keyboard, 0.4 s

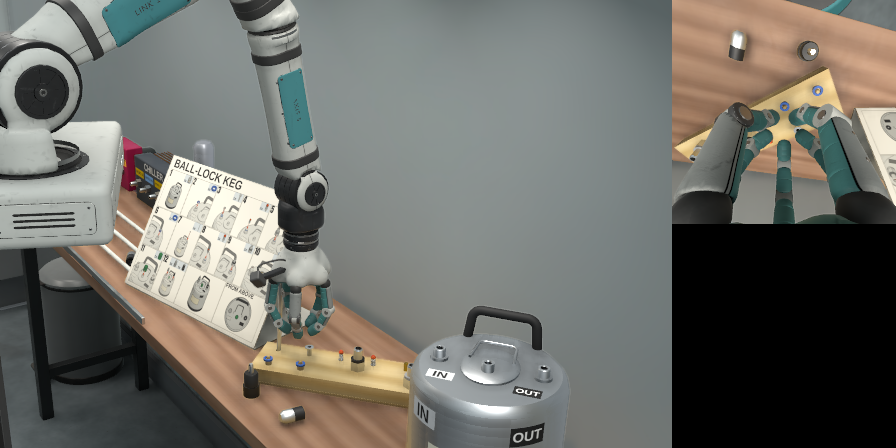R -48 740 1416, 0 100 0, 13 0 99, 29, tips 0 -22 147, 21 -7 147, 13 18 147, -13 18 147, -21 -7 147. Base. Camera 859, 1 36 93, 100 -2 0

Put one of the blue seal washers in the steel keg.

> f18 w1
